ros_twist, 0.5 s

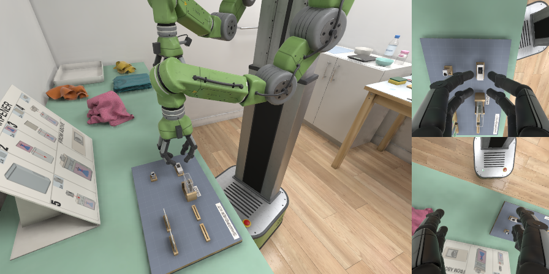R 353 -163 243, 0 0 -100, 0 100 0, 126, tips 18 -74 147, 18 74 147, -18 74 147, -18 -74 147. L 475 17 85, -1 1 -100, -93 36 1, 24, tips 18 20 146, 18 -20 147, -18 -20 147, -18 20 147. Base. Camera 746 422 512, -56 -58 -59, -73 69 1

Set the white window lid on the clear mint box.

right_twist: {linear: {x: 0.000, y: 0.000, z: 0.000}, angular: {x: 0.00, y: 0.00, z: 0.00}}
right_gripper: {position: 0.126}
right_thumb: {thumb_x: 0.000, thumb_y: 0.000, thumb_z: 0.000}
right_index: {index_x: 0.000, index_y: 0.000, index_z: 0.000}
right_middle: {middle_x: 0.000, middle_y: 0.000, middle_z: 0.000}
right_ring: {ring_x: 0.000, ring_y: 0.000, ring_z: 0.000}
left_twist: {linear: {x: -0.004, y: -0.006, z: -0.053}, angular: {x: -0.01, y: 0.00, z: 0.01}}
left_gripper: {position: 0.024}
left_thumb: {thumb_x: 0.000, thumb_y: 0.000, thumb_z: 0.000}
left_index: {index_x: 0.000, index_y: 0.000, index_z: 0.000}
left_middle: {middle_x: 0.000, middle_y: 0.000, middle_z: 0.000}
left_ring: {ring_x: 0.000, ring_y: 0.000, ring_z: 0.000}
cmd_vel: {linear: {x: 0.000, y: 0.000}, angular: {z: 0.000}}
